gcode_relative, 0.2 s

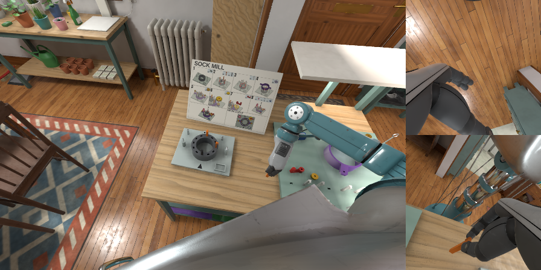R 254 -349 925, 0 0 -100, -59 81 0, 1, tips 15 35 124, 16 57 126, 7 45 63. L -258 381 718, -95 20 -25, -27 -9 96, 96, tips 15 12 123, 21 -106 124, 4 -106 125. Base. Head -21 54. Camera 96 -26 1505, 55 -21 -81, -36 -93 0

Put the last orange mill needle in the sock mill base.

T1 G91 G1 X41.3 Y30.7 Z8.7 A0.3 B0.0 C-12.2 S0.0
